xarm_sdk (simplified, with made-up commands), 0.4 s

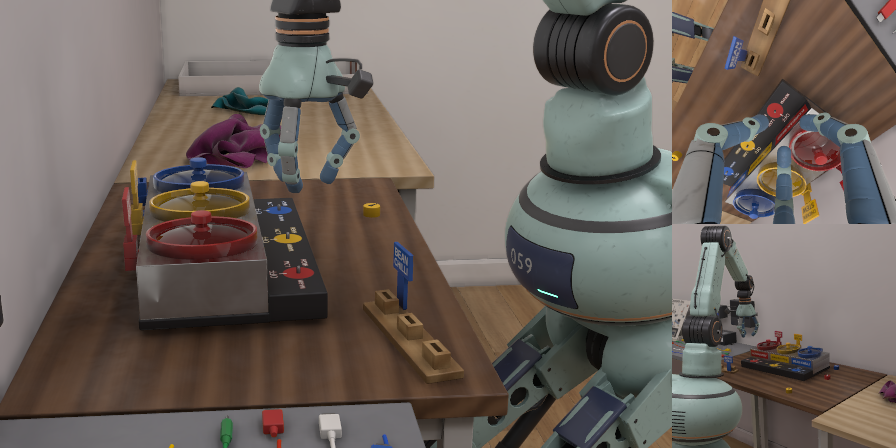R 412 34 177, 1 0 -100, 98 -19 1, 42, tips 0 -29 146, 25 15 147, -25 15 147. Base. Camera 833 955 456, -43 -85 -32, -89 45 0
arm.set_servo_cartesian([412.1, 33.8, 177.2, 179.6, -0.2, 79.1])
arm.set_gripper_position(248)
arm.move_thumb(0.0, -28.6, 146.2)
arm.move_index(24.9, 14.8, 146.6)
arm.move_middle(-24.8, 14.5, 146.7)
base.move(0.0, 0.0, 0.0)

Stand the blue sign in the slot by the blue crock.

arm.set_servo_cartesian([323.5, 79.4, 123.4, 180.2, -0.1, 81.5])
arm.set_gripper_position(250)
arm.move_index(25.0, 14.7, 146.5)
arm.move_middle(-24.7, 14.4, 146.7)
base.move(-0.1, 0.0, 0.0)
